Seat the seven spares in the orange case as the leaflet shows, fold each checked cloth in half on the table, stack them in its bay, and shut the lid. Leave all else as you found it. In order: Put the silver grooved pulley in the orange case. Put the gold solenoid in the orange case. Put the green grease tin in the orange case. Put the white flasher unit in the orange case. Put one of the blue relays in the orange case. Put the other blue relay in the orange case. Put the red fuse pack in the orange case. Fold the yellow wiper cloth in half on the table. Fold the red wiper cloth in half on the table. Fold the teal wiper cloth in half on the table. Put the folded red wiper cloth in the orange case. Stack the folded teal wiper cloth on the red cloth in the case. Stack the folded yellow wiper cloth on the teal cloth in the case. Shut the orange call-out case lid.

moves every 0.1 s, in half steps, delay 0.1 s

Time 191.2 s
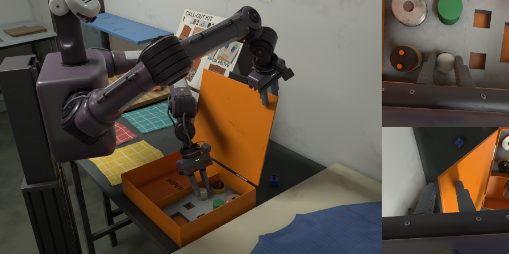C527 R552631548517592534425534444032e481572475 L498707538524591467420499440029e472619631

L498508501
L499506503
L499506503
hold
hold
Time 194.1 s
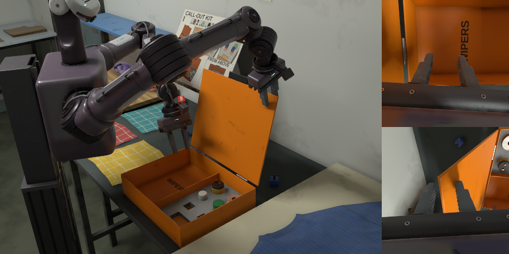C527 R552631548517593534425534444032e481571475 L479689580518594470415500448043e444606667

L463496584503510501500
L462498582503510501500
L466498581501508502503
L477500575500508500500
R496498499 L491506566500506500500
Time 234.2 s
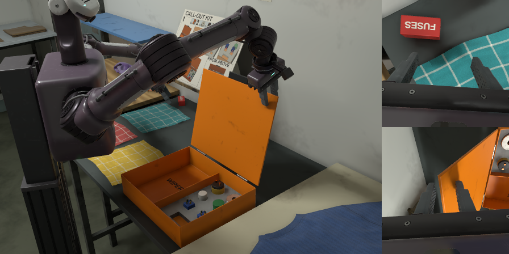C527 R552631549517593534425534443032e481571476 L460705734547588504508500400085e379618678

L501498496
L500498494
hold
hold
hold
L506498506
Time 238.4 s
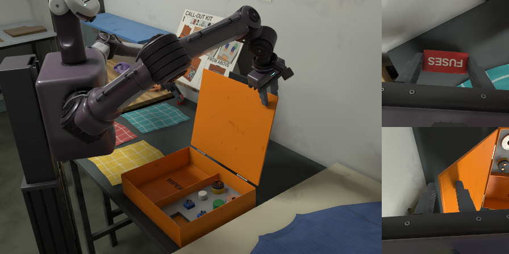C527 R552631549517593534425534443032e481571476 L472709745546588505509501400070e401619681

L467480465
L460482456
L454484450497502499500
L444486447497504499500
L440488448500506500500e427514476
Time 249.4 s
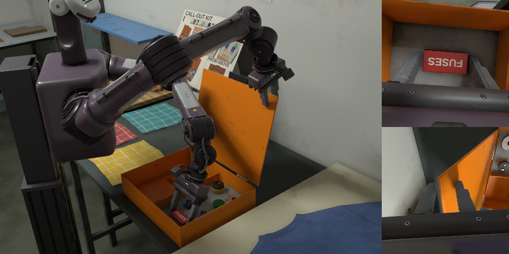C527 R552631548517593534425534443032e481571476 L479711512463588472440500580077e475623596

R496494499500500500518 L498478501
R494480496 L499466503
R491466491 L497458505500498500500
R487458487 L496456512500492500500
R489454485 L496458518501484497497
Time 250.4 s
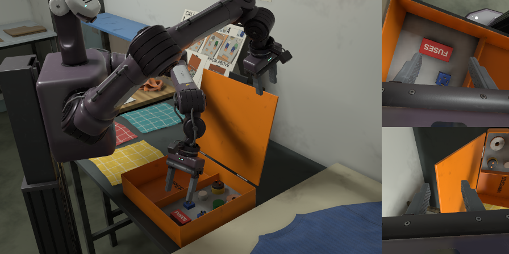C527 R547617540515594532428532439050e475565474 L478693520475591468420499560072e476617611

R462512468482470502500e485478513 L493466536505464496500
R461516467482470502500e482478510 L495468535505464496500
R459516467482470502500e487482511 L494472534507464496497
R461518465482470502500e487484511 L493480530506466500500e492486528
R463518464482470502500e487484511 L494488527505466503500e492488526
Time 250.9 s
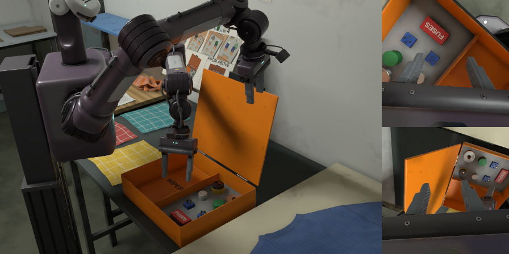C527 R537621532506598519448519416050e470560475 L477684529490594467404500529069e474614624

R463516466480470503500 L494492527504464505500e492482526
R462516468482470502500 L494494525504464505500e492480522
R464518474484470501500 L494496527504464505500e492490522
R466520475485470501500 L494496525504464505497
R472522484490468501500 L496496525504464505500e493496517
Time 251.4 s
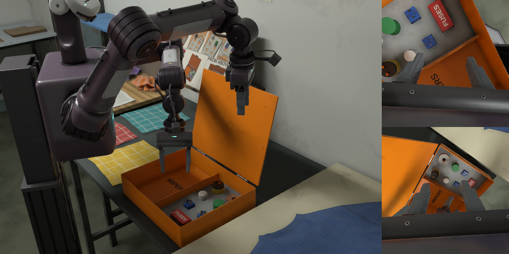C527 R528626523501600503475503403050e465556475 L476683536497595468400495495069e472610630

R474524492496466501500 L496496525504464505500e492476513
R475528496498466501500 L494496525504464505500e492478513
R476528497500466500500 L492496526506464504500e494490515
R477528501500466500500 L494496525505464503497e494490515
R477528501500466500500e507514483 L496496527503464503496e491472511
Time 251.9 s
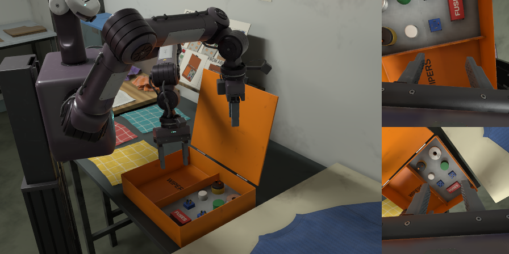C527 R522634521500600500507500400050e463556472 L476682543503596472408492461063e470606634

R477528501500464500500e510516480 L494496527504464505500e491474509
R477528499500464500500e510516480 L494496527504464505500e492484509
R477528499500466500500e509514482 L494496525504464505500e492476507
R477528501500466500500e511516484 L492496526504464505500e491472505
R477528501500464500500e510516486 L492496526505464503497
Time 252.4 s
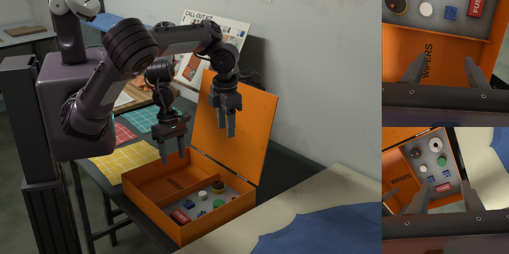C527 R516642520500600500540500408050e464559466 L475681550508597478427490432062e468600637

R477528499500466500500e510518486 L492496528505464503500e493484504
R477528499500466500500e510516486 L494494527504464505500e492482507
R477528501500466500500e512518485 L494496525504464505500e491478505
R477528501500464500500 L492496526504464505500e490474501
R477530499500464500500 L492496526504464505497e487466500
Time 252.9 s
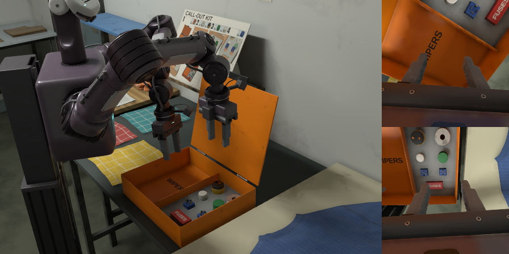C527 R510650520500600500568500426050e466564461 L473680557510598485455491411059e465594638

R477528499500466500500e511516490 L492496528504464505500e490474501
R477528499500466500500e516526486 L491496528504464505500
R479528501500466500500 L492496526503464503500e491488505
R479528501500466500500 L492496526506464504500e489474499
R477528499500464500500 L492496526506464504500e491478499
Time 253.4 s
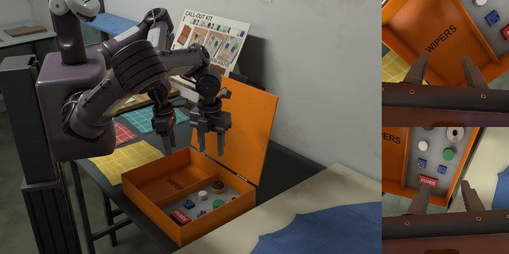C527 R505659520500600500588500453050e468569457 L472679564510599492489493401056e462588639

R477528499500464500500e512516492 L492496526504464505496e494492506
R477528501500466500500e515520493 L492496528504464505500e492490507
R477530501500466500500e513520494 L492496528503464503495e486478503
R477528501500466500500e511516494 L492496526503464503500e488480502
R478526499500466500500 L491494524504464505500
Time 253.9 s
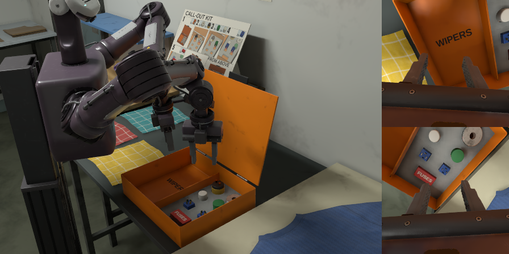C527 R499667520500600500599500485050e470573455 L471678571508600499524497403056e459583640

R483520499500472500500 L492496520504472505500
R487514500500482500500e508514497 L494498515503482501500
R492506501500492500500 L494498508502490499500
L497498503
R498498501
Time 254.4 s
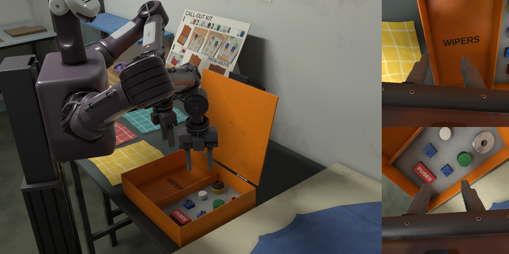C527 R496671520500600500600500503050e472576454 L469678575505600503542500409051e458582641

hold
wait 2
B498501503
B491505513
B481510528
B471515543
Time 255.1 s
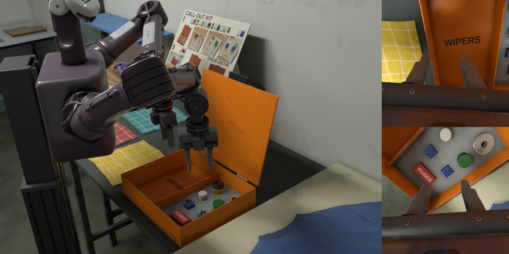C527 R496672521499600500600501504050e472576456 L468678576505600503543501410051e455582642

B463520554
B456523563
B452524569
B450524572
B451524571
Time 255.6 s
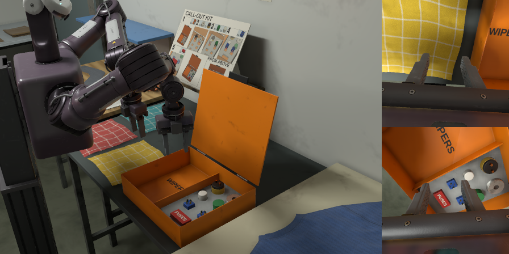C527 R475671549500600500597500525050e466575479 L437678597505600504561500421051e411582658

B453523568
B458521562
B464518552
B473514540
L503500497 B482510527
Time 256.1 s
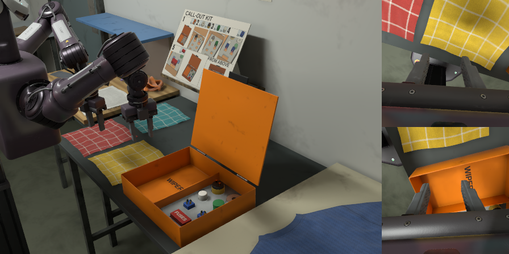C527 R445671574500600500588500548050e454576504 L396678610504600505579500438051e357582664

B492505513
hold
hold
hold
hold
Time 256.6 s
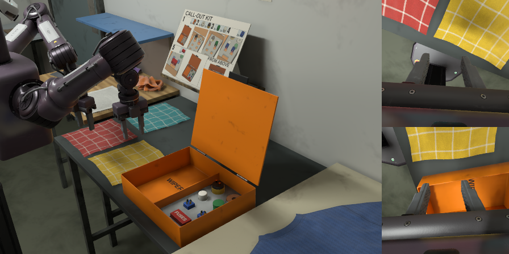C527 R440672578499600500585501552050e451576509 L389678612503600505582500443051e346582663

hold
hold
hold
L500500500498500501500
hold
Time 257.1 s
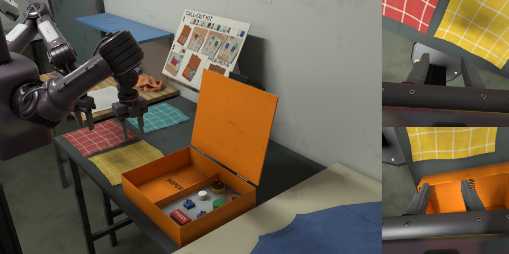C527 R439671577500600500585500552050e451576508 L389678612503600505582500442051e346582663

hold
R496506501 L501504504502494499500
R497516505 L509510508500486500500
R501530508e514518523 L515518512498476501500
R500538513e521530525 L521522518497468499500
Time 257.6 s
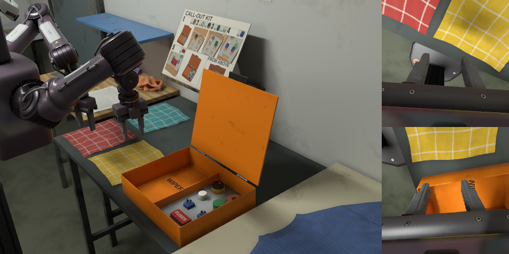C527 R439673578500600500585500552050e452576510 L390679612502600505585501447051e346583663

R501542515e520530527 L523526520499466498500
R501542515 L523526518499466498500
R499540511e515526527 L523524518498466501500
R499540511e518538523 L523524518498466501500
R500542513 L525526517499466498500
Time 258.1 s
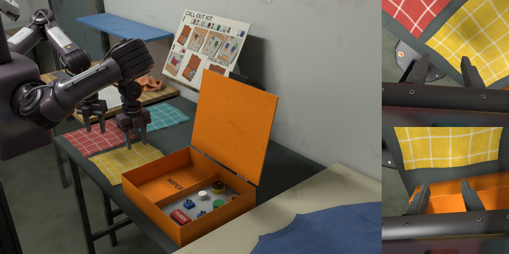C527 R440685581500600500585501552050e456583517 L397686617501600504597500475051e349589665

R500542513 L523526518499464498500
R500538513 L523524520497464499500
R499536511 L523524518497466499500
R499534509 L523524518497466499500
R498532507e508524516 L523526518498466501500
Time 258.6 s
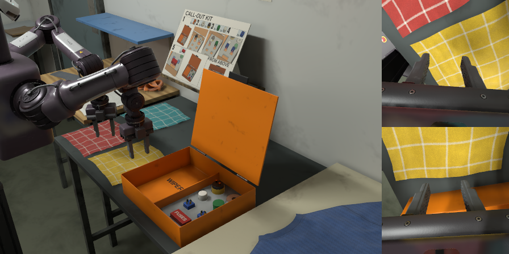C527 R441696585500600500585501552050e459590523 L404693622500600502600499509051e352595665

R499528503e508530512 L523526520500466500500
R499526503e508530510 L525524517499466498500
R498524501e505524509 L522524516497466499500
R498522501 L520526516497466499500
R497520499 L515528512500474500500
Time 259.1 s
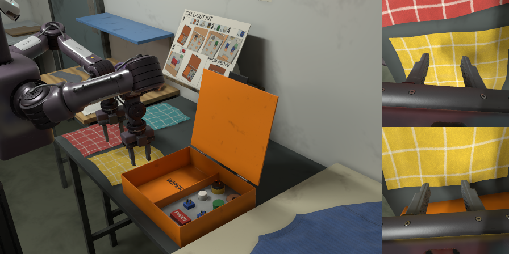C527 R441704586500600500585500552050e461597526 L411701627500600500591500541051e355602665

R497520499 L509528509500486500500
R498520501 L506528504499494498500e511512494
R498522501e504522507 L501530502e509512495
R497522499e506530500 L498530501
R497520499e506528498 L497530499500500500500
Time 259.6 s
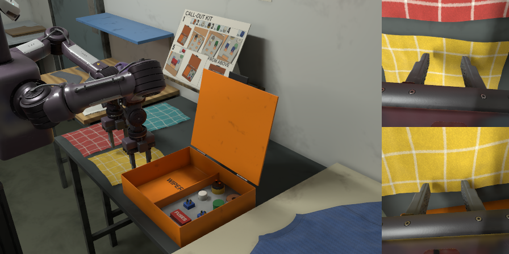C527 R441711586500600500585500552050e462601528 L414709629500600500585500553051e358607664

R497516499 L497524499
R498512501 L497516499
L498508501
hold
hold
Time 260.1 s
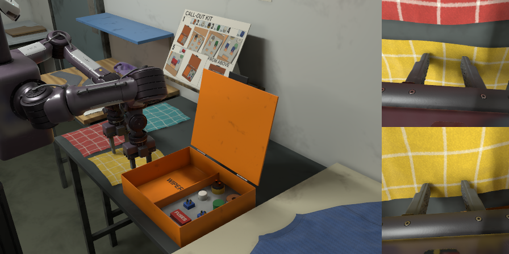C527 R441715586500600500585500552050e463606528 L414715629500600500585500553051e359610664

hold
R497502499 L497502499
R497506499 L497504497
R498506501 L495504497
R498504501 L496502499
R497504499 L498502501
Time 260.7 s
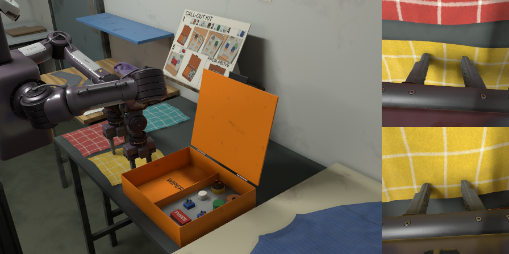C527 R441716586500600500585500552050e463606528 L414716629500600500585500553051e359611664

L498502501500500500497
R497502499500498500500 L498502501500500500496
L498504501500500500509
hold
hold
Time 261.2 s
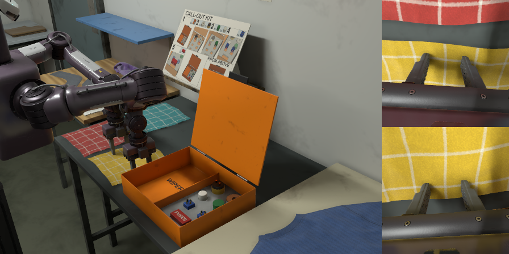C527 R441716586500600500585500553050e463606528 L414716629500600500585500553051e359611664

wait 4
R497504499
hold
L497502499
R497504499500500500494 L496502499500500500495
hold
L497504499
hold
hold
R499506498
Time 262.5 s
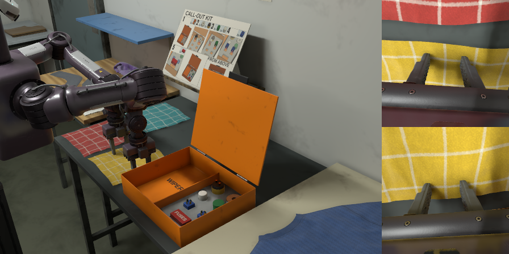C527 R441716586500600500585500553045e463606528 L414716629500600500585500553045e359611664

R499504498500500500494 L498502501500500500494
L498504501
hold
hold
R497506499500500500494 L498502501500500500494
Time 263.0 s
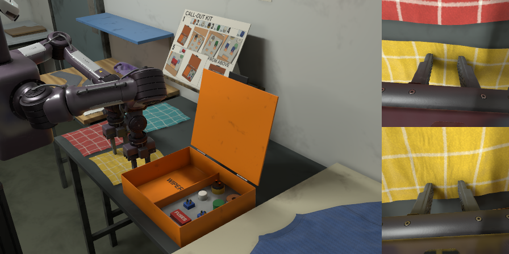C527 R441716586500600500585500553039e463606528 L414716629500600500585500553039e359611664

hold
R497504499 L497504499
hold
R497504499500500500495 L496504499500500500495
hold
hold
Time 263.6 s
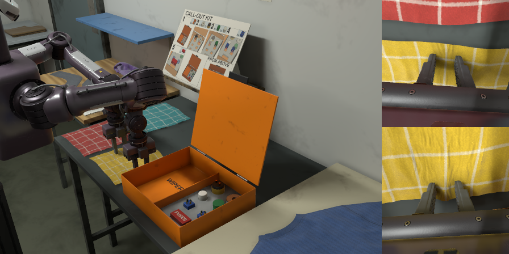C527 R441716586500600500585500553030e463606528 L414716629500600500585500553029e359611664

L498502501
R497504499500500500494 L498504501500500500494
hold
hold
R498498501 L498500501
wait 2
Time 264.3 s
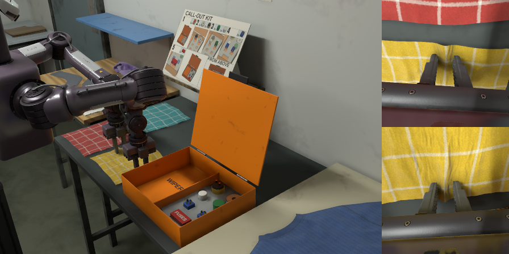C527 R441716586500600500585500553024e463606528 L414716629500600500585500553023e359611664

R497500499
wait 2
R497502499 L497502499
L497504499
R497504499
hold
L498506501
R497504499500500500492 L498506501500500500493
hold
L498504501
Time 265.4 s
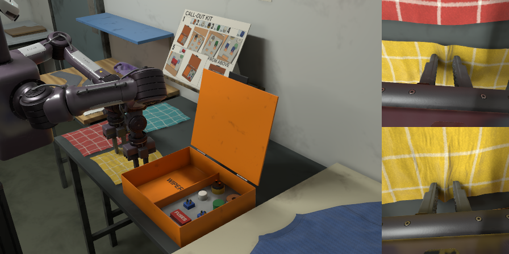C527 R441716586500600500585500553024e463606528 L414716629500600501585500553024e359611664

hold
hold
hold
R497504499500500500495 L497506499500500500494
hold
